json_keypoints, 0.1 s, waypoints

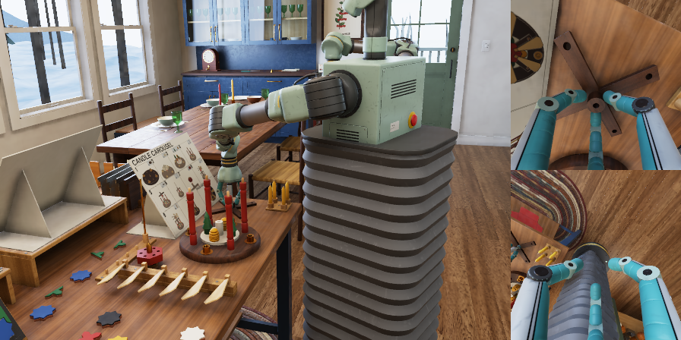R 389 -352 355, 0 0 -100, -90 -43 0, 44, tips 0 -30 146, 26 15 147, -26 15 147. L 574 48 29, 0 0 -100, -29 -96 0, 29, tips 0 21 147, 21 -12 147, -20 -11 147. Base. Camera -618 1187 672, 65 -70 -30, -74 -67 -3
{"right": {"points": [389.1, -352.0, 475.4, 417.5, -338.0, 355.4, 359.9, -365.4, 355.5], "thumb": [0.0, -29.7, 146.4], "index": [26.0, 14.8, 146.9], "middle": [-26.1, 14.8, 146.9]}, "left": {"points": [573.9, 48.2, 149.1, 566.8, 24.4, 29.1, 581.1, 71.7, 29.1], "thumb": [0.0, 21.3, 147.1], "index": [20.9, -12.3, 146.9], "middle": [-19.5, -11.4, 146.9]}, "base": [0.0, 0.0, 0.000]}

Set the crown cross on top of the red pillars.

{"right": {"points": [388.9, -351.5, 475.4, 417.6, -337.9, 355.4, 359.8, -365.4, 355.5], "thumb": [0.0, -30.3, 146.3], "index": [26.9, 15.1, 147.1], "middle": [-26.2, 14.8, 146.8]}, "left": {"points": [572.5, 48.7, 149.8, 569.7, 34.6, 29.8, 577.8, 62.3, 29.8], "thumb": [0.0, 19.5, 146.1], "index": [13.2, -7.8, 146.1], "middle": [-16.2, -9.1, 146.2]}, "base": [0.0, 0.1, 0.000]}
